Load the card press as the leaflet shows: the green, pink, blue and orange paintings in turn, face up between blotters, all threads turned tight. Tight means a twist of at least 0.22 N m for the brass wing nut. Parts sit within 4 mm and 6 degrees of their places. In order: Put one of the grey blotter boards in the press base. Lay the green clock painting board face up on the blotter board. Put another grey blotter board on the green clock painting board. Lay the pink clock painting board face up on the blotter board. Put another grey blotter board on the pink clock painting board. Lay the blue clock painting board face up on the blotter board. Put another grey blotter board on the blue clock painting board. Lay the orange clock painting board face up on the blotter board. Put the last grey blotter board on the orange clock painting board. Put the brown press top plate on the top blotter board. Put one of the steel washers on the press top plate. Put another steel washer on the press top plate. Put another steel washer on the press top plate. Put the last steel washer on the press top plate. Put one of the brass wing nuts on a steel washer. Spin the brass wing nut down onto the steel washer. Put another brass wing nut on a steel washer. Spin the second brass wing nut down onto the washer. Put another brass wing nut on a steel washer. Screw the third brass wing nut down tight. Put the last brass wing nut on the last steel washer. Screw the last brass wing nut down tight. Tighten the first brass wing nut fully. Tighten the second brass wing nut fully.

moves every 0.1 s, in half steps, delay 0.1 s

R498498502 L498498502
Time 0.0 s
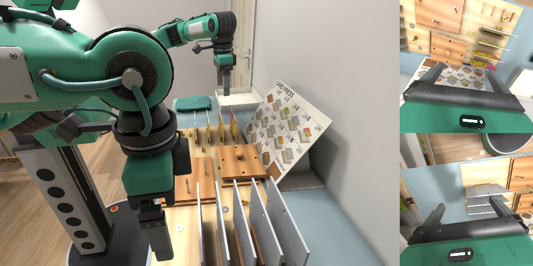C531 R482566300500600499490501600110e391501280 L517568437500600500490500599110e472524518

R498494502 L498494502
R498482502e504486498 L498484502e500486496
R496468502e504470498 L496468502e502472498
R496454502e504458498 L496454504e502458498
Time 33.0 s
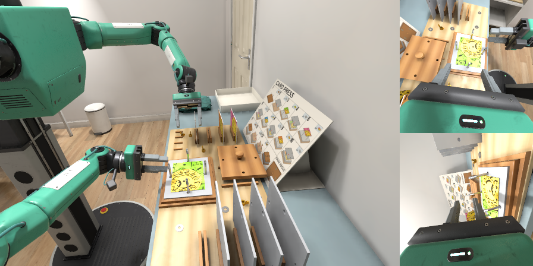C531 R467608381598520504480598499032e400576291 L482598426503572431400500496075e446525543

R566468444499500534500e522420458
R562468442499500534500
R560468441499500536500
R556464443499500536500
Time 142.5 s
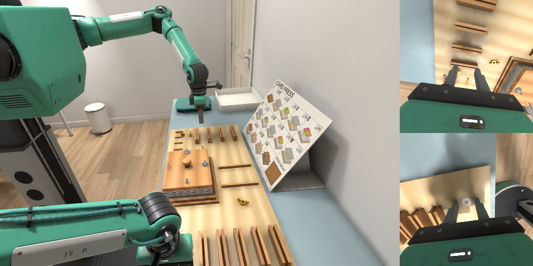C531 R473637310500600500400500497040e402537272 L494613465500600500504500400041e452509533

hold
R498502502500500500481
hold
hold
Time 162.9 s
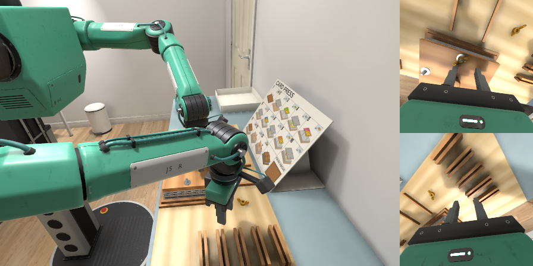C531 R507613333500600500452500412036e429535288 L492618391500600500517500402042e460522468

L552498499
L544500478
L522498462
L498498458
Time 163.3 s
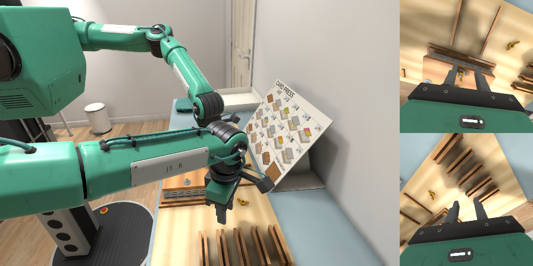C531 R507613334500600500452500412036e429535288 L502618391500600500518500402042e459525465

L472498461
L453498469
L443496491
L443496513
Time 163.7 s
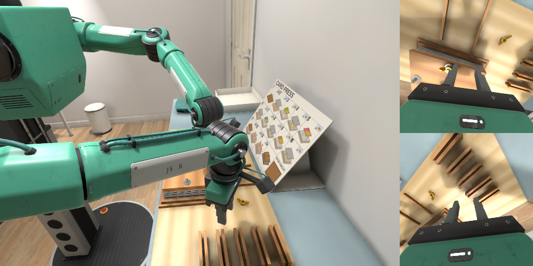C531 R507613333500600500452500412036e429535288 L499618383500600501518501402042e457526458

L461498534
L480498546
L508498547
L532498541
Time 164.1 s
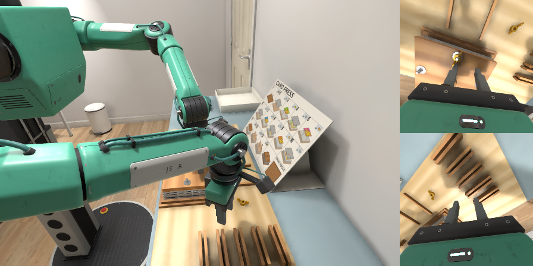C531 R507613333500600500452500412036e429535288 L491618388501600500517500401042e460522466

L548500523
L556500505
L546498482
L526498464
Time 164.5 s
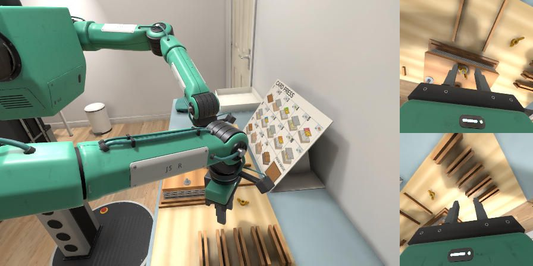C531 R507613334500600500452500412036e429535288 L500618393500600500518500402042e460524468

L498498456
L476498458
L455498470
L443498487
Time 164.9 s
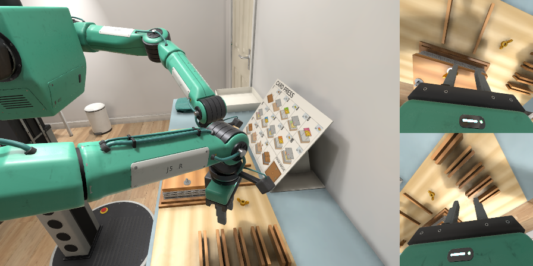C531 R507613333500600500452500412036e429535288 L502618385500600501518501402042e457528459

L443496511
L455496530
L482498544
L503500549
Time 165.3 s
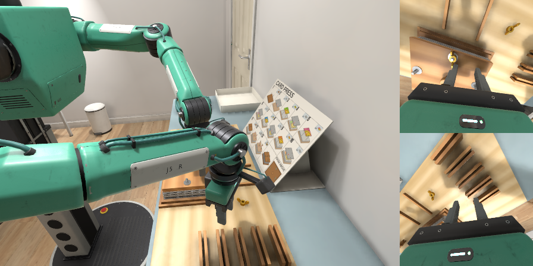C531 R507613333500600500452500412036e429535288 L492618385501600500517500402042e459523464

L528500543
L546498528
L554498507
L552498485
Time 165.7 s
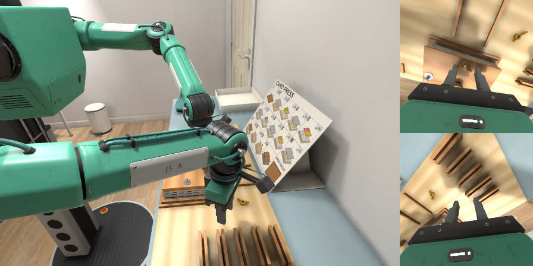C531 R507613333500600500452500412036e429535288 L496618393500600500518500402042e460523469

L529500467
L504498456
L478498460
L461496468
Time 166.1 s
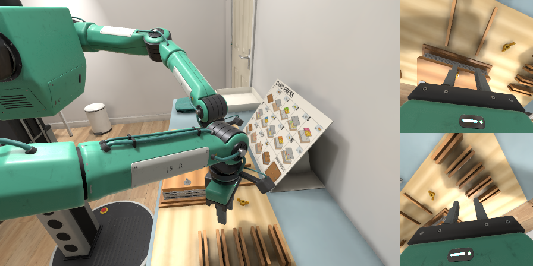C531 R507613334500600500452500412036e429535288 L503619387500600501518501402043e457528459

L465496483
hold
L488498497
hold
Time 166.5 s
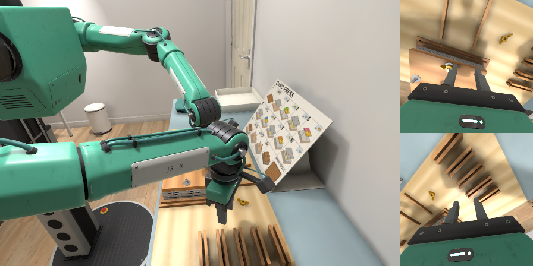C531 R507613334500600500452500412036e429535288 L499619384501600501517501401042e457527459

hold
L488490497
L488482499498500502476
L485470515498504502500
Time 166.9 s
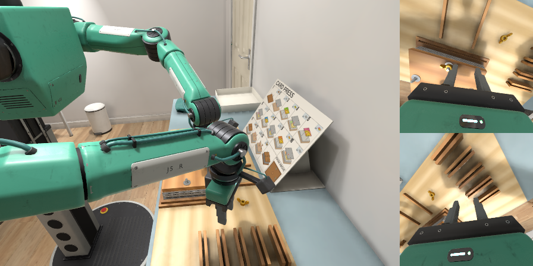C531 R507613333500600500452500412036e429535288 L499618383501600501517500401042e457527459

L482464536500508502500
L478470566500516500500e518458564
L469478589500526500500
L464486607500532500500
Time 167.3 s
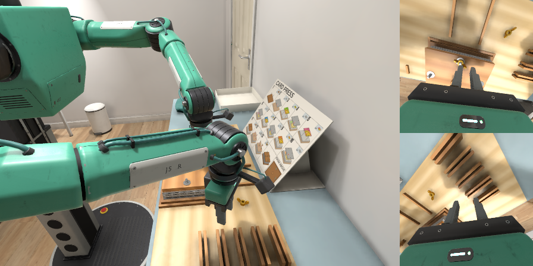C531 R507613333500600500452500412036e429535288 L494612395501600500505500400018e461517473

L459492615500534502500
L457496618502534502500
L459498619502536500500
L459506619500536500500
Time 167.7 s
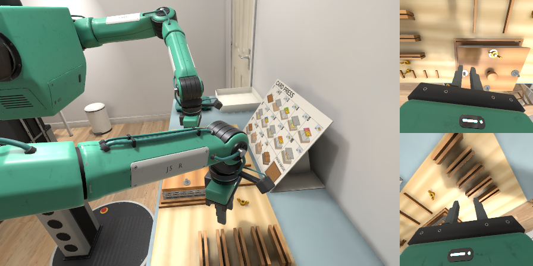C531 R507613334500600500452500412036e429535288 L486611419501600500480501402018e462510496

L459514617500536502500
L459526615502534502500e481494593
L459534613502534500500e478498586
L459538611500536500500e473516592
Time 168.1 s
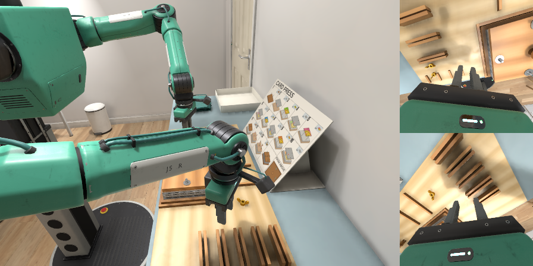C531 R507613334500600500452500412036e429535288 L479615440501600500458501409018e459508512

L459538611500536502500e464538605
L459540613500534502500e455554612
L459540609500534500500e448554602
L467532595500530500500e447544587
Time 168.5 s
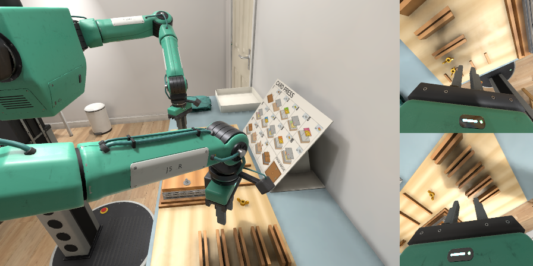C531 R507613334500600500452500412036e429535288 L470623463500600500436500423018e452514534

L470530578502524500500e453536570
L481516550500516500500
L489508527500510500500
L495504512
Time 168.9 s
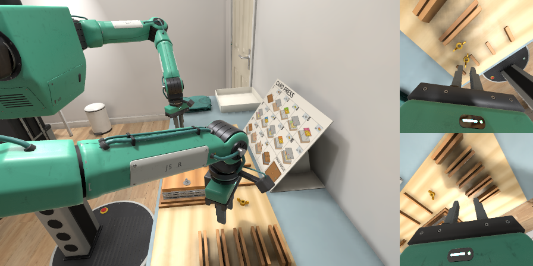C531 R507613334500600500452500412036e429535288 L466628477500600500425500434018e442521550

hold
hold
hold
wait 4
L498506500
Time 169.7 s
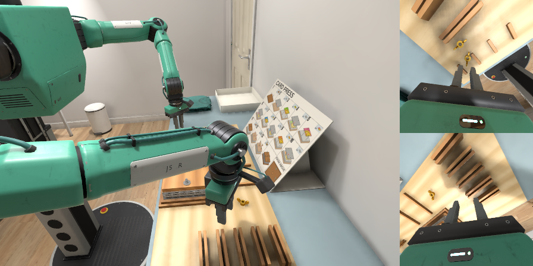C531 R507613334500600500452500412036e429535288 L465629478500600500424500435018e441521550

L498514500500498500500
L498522500
L498524502500498498500
L498522502500498498500
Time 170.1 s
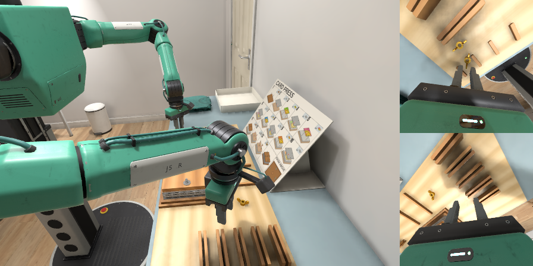C531 R507613334500600500452500412036e429535288 L465632478500600500425500434018e442523550

L498514502e496522504
L498506500e491524509
L498502502500498500482e491522507
hold
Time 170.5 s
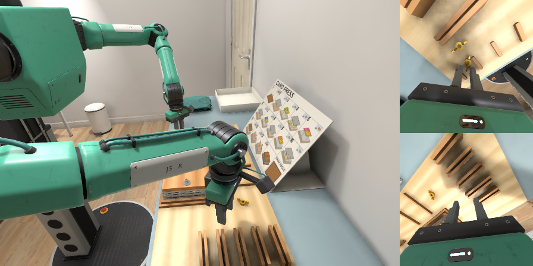C531 R507613334500600500452500412036e429535288 L465635478501600500426501433018e440528551

hold
hold
hold
L498494500
L496486500
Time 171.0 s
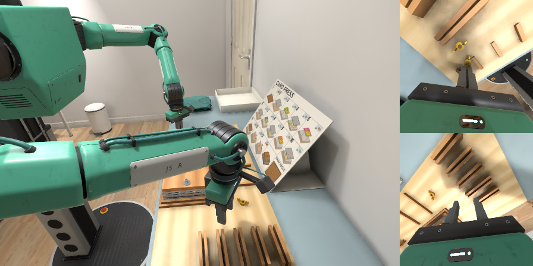C531 R507613334500600500452500412036e429535288 L465635478501600500426501433003e440528551

L497470492
L496454480500496500500
L494444455500490500500
L491442431500484500500
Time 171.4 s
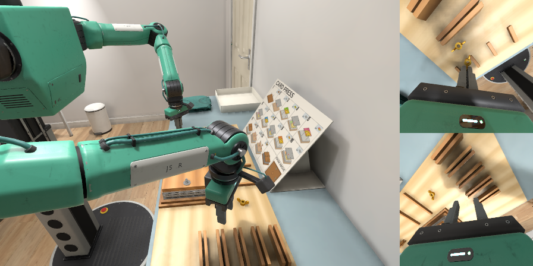C531 R507613334500600500452500412036e429535288 L465630476501600500427501432003e440526551

L489448407500480500500e544488440
L488452392500478500500e552492419
L487456386500476500500e551498410
L485456386500474500500e545500412
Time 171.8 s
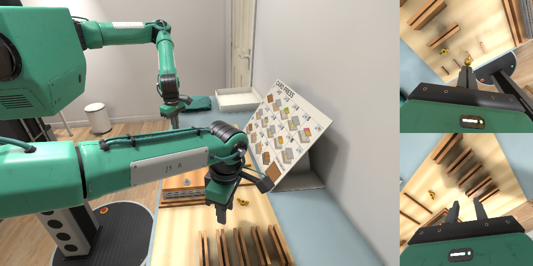C531 R507613334500600500452500412036e429535288 L463618454501600501439501421003e451523535

L485458386498474500500e541500403
L485462386498476500500e538498399
L485472384500476500500
L487478382500476500500
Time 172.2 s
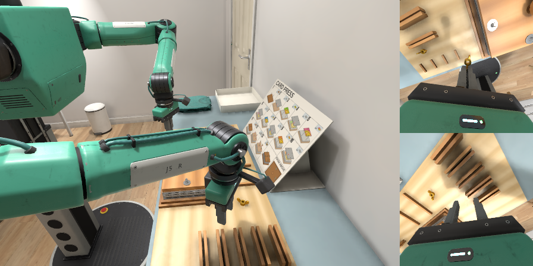C531 R507613334500600500452500412036e429535288 L460610430500600501454501411003e459523514

L487490380498476498500
L485498384498476498500
L486502398498478500500
L490500417498482500500
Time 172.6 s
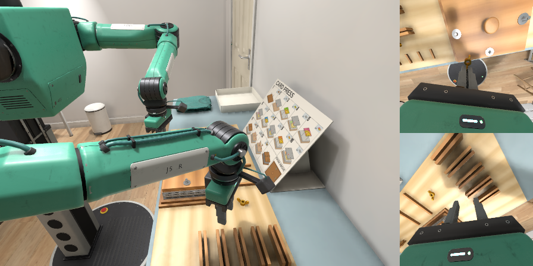C531 R507613333500600500452500412036e429535288 L458608405500600501471501404003e462527491

L493500445498488500500
L495498471
L495498489
hold
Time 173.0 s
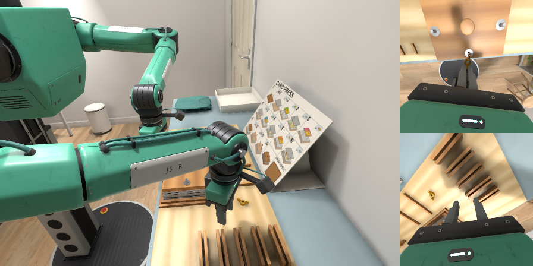C531 R507613333500600500452500412036e429535288 L457609394500600500478500403003e461529483

hold
hold
L504504502500498498500
L508510503
L510516501
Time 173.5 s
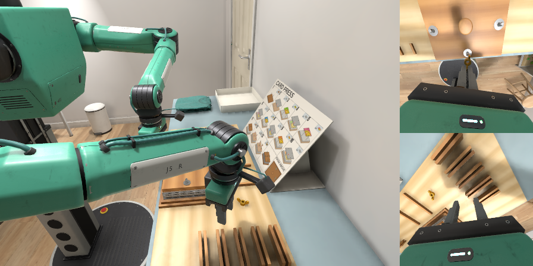C531 R507613333500600500452500412036e429535288 L457609394501600500479500402003e461529483

L510518501
L506516501
L502512502
L498510502
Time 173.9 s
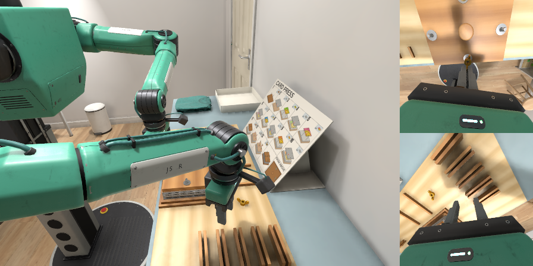C531 R507613333500600500452500412036e429535288 L460613394501600500479500402003e461531483

L498508502
L498506502
hold
hold
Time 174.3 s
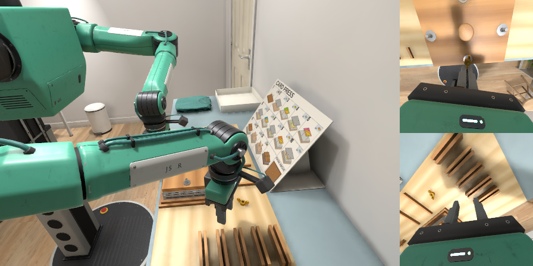C531 R507613334500600500452500412036e429535288 L460614394502600500479500402003e461532483

L498502502
L498498502
L498496502
L498494502
hold
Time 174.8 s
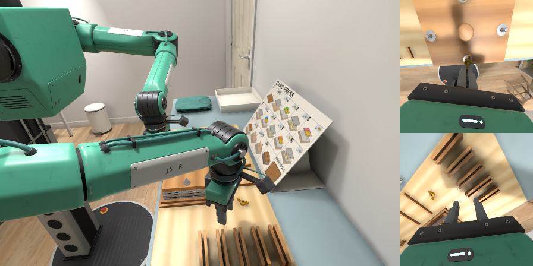C531 R507613333500600500452500412036e429535288 L460614394501600500479500402003e461532483

L496500502
L498506502
L498508502
hold
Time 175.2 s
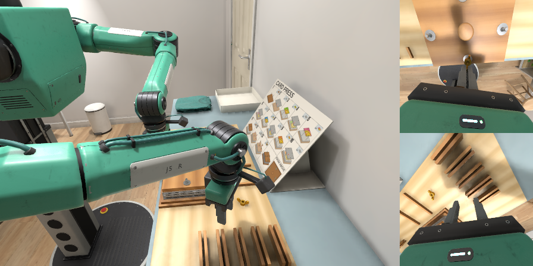C531 R507613333500600500452500412036e429535288 L459614394501600500479500402003e461532483

hold
L500500502
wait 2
L500502502
L500508502
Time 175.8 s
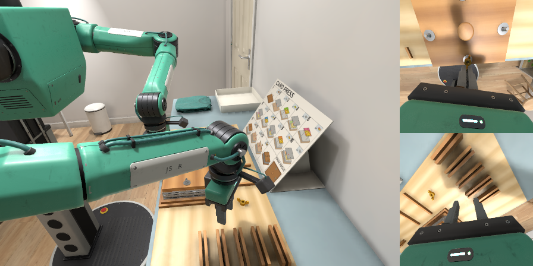C531 R507613333500600500452500412036e429535288 L459615394501600500478500402003e461532482

L500510502
L500510502
hold
L500502502500500500540
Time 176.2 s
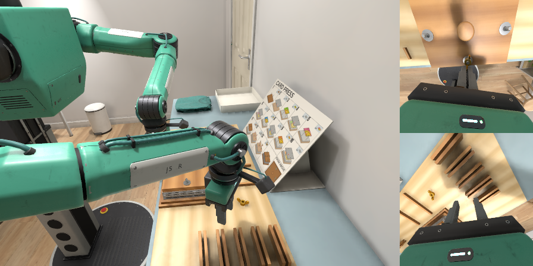C531 R507613333500600500452500412036e429535288 L459617394501600500478500402003e461534482

hold
hold
hold
L502498498
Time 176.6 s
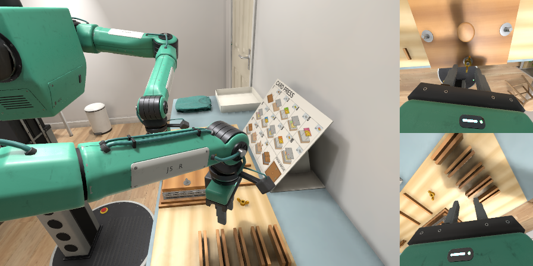C531 R507613333500600500452500412036e429535288 L460617394500600500478500402043e461534482

L534498481
L560498462
L547500452
L513500451
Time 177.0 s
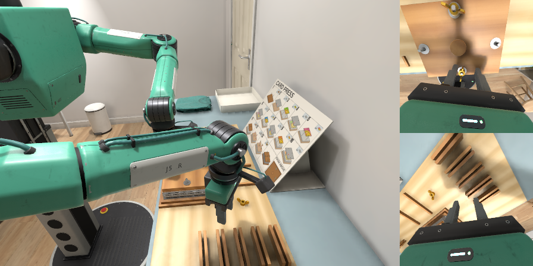C531 R507613333500600500452500412036e429535288 L469618387500600500479501402043e460535475

L478498462
L454496476
L444498497e499496490
L444498517
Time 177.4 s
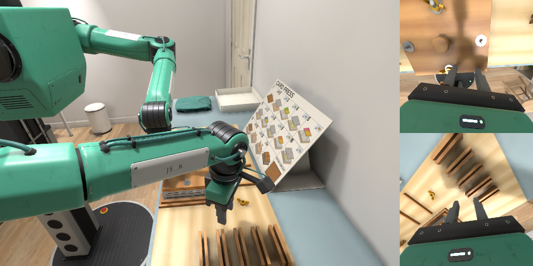C531 R507613333500600500452500412036e429535288 L462618382501600501478501402043e459535470

L457498534500500500500
L478500546
L506500547
L528498539
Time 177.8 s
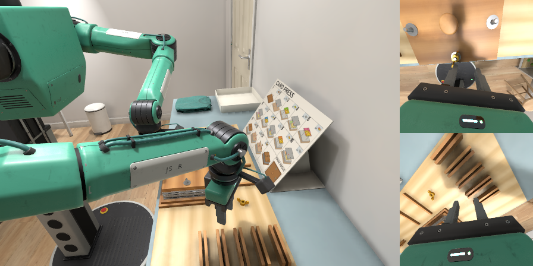C531 R507613333500600500452500412036e429535288 L457618389501600500478500402042e460534477

L546498520
L554498501
L548498478
L534498463
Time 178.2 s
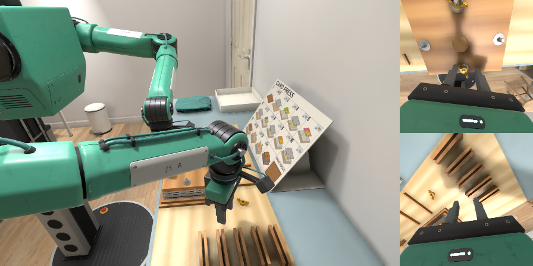C531 R507613334500600500452500412036e429535288 L467618390500600501479501402043e460534477

L506498456
L480498458
L458498472
L445498491
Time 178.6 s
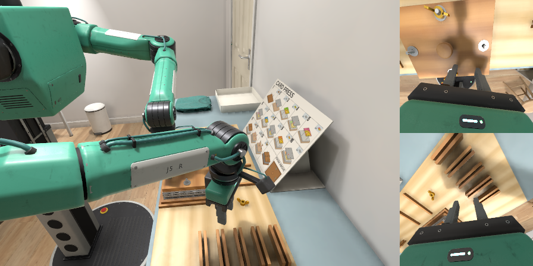C531 R507613333500600500452500412036e429535288 L466618382501600501478501402043e459535471

L444498515
L453498532
L476500546
L499500548
